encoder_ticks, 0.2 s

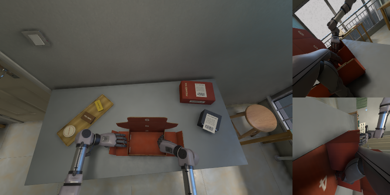R joints -20 -6 101 47 -58 -134, 354 -111 21, 68 8 -73, -13 99 -1, 0, tips 15 40 123, 21 53 126, 5 51 125, -11 49 121, -28 47 109. L joints -4 14 87 71 -87 -97, 327 185 32, 0 -34 -94, 1 94 -34, 95, tips 14 9 124, 25 -101 125, 5 -101 125, -16 -101 122, -39 -99 105. Torso joints 592. Base. Head 0 63. Camera 224 0 905, 45 0 -89, 0 -100 0
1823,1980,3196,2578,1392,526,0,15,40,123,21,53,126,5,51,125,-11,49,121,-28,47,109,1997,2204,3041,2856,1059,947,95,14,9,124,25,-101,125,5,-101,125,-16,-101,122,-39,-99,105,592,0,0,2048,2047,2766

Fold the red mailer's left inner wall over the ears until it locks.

1818,1990,3178,2611,1411,489,0,19,68,110,19,33,117,5,43,121,-11,47,120,-28,47,109,2000,2206,3023,2896,1056,935,87,15,1,125,26,-101,125,5,-101,125,-16,-101,122,-39,-99,105,591,0,0,2048,2048,2766
